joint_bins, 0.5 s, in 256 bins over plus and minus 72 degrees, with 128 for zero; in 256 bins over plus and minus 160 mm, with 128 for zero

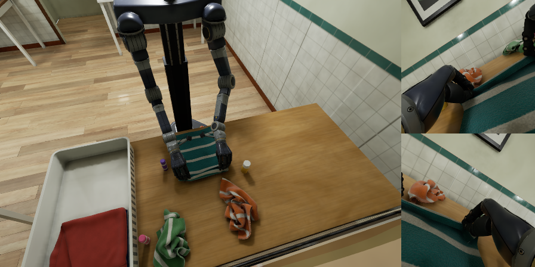R joints -14 21 7 48 -3 12 8, 674 -96 842, 67 18 -72, 73 0 68, 0, tips 16 44 124, 22 50 125, 5 54 125, -12 47 121, -28 49 110. L joints 20 28 -62 47 -105 -24 145, 664 94 830, 67 -17 -72, -73 0 -68, 0, tips 16 -40 125, 21 -54 126, 4 -52 126, -13 -47 122, -27 -49 110. Torso joints 670. Base. Camera 1058 -117 1733, -58 14 -80, 26 97 -1

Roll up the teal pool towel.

126 124 130 130 129 130 127 0 128 128 128 128 128 128 128 128 128 128 128 128 128 128 128 130 126 127 130 127 128 127 0 128 128 128 128 128 128 128 128 128 128 128 128 128 128 128 128 128 128 128
